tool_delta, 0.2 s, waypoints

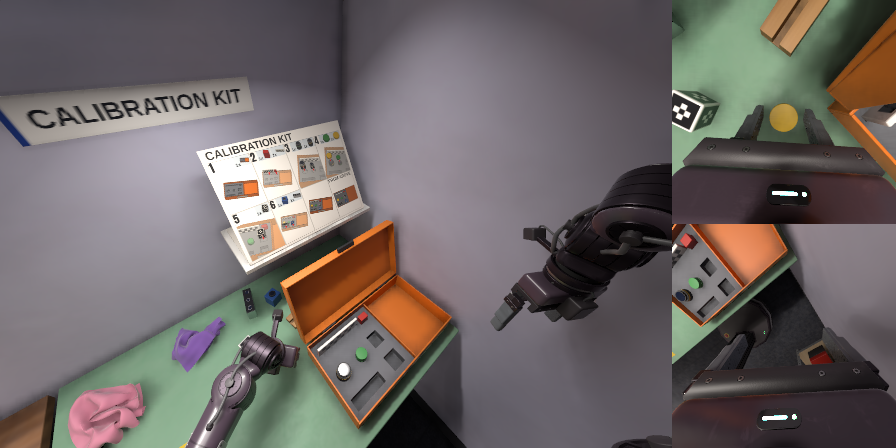R 369 417 222, 0 100 0, 99 0 15, 110. L -151 722 274, 6 94 34, 98 0 -17, 58. Base. Head -9 39. Camera 740, 0 63 78, 100 0 0

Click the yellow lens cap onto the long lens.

R500500500500500500500 L497500500500500500494 B500500500
